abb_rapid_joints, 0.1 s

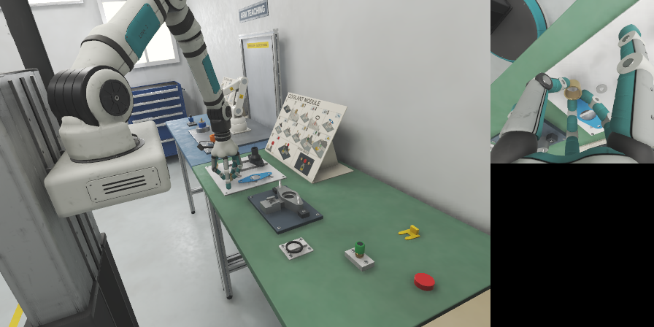R joints -47 48 109 0 22 46, 388 359 39, 0 0 -100, 100 3 0, 26, tips 0 -20 147, 99 -32 140, 13 18 146, -12 17 147, -99 -32 140. Torso joints 831. Base. Camera 161 -628 515, 27 88 -40, 94 -33 -11
MoveAbsJ [-47.4,48.0,109.1,0.0,22.4,45.7], vmax, fine, tool0;
g_MoveTo 25.7;
Set_thumb [0.0,-19.9,146.6];
Set_index [98.6,-32.0,140.2];
Set_middle [12.9,17.5,146.4];
Set_ring [-12.3,16.9,146.6];
Set_little [-98.6,-32.4,140.1];
Set_torso [830.6];
Set_base [0.0,0.0,0.0];

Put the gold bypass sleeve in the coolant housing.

MoveAbsJ [-41.6,44.0,115.0,0.0,20.6,40.0], vmax, fine, tool0;
g_MoveTo 10.9;
Set_thumb [0.0,-13.5,143.9];
Set_index [92.6,-30.0,144.2];
Set_middle [9.8,13.4,144.3];
Set_ring [-8.7,12.4,144.2];
Set_little [-92.6,-30.4,143.1];
Set_base [-0.1,0.1,0.0];
